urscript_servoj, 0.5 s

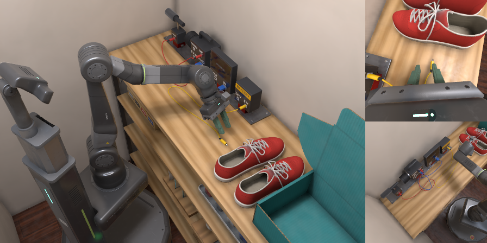R joints 36 14 91 -29 61 68, 343 -395 63, -3 -50 -87, -100 6 0, 30. Torso joints 249. Camera -485 -848 1110, 54 42 -73, 59 -81 -3
servoj([0.6314, 0.2505, 1.5848, -0.5038, 1.0611, 1.1937])
rq_move(185)
set_torso([0.249])

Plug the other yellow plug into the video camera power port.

servoj([0.6420, 0.2904, 1.6011, -0.5503, 1.1151, 1.4242])
